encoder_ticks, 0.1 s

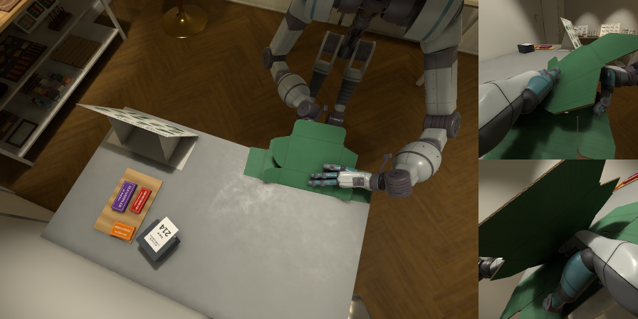R joints 16 22 -33 124 -28 -30 113, 577 38 868, 51 81 -29, 86 -49 14, 118, tips 22 -9 151, 30 130 154, 6 130 155. L joints 49 35 -26 101 86 -77 -18, 615 103 855, -36 -36 -86, -55 83 -12, 35, tips 72 -128 92, 38 -177 119, 6 -190 126. Torso joints 466. Base. Camera 1076 -120 1893, -34 -18 -93, -36 93 -5
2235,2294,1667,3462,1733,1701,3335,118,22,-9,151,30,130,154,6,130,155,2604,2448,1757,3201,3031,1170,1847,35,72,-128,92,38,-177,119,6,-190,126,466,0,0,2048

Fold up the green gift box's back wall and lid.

2241,2295,1664,3459,1745,1688,3335,119,19,-8,151,30,130,154,0,133,155,2629,2444,1739,3185,3033,1132,1891,23,72,-128,92,35,-163,133,6,-179,136,465,0,0,2048
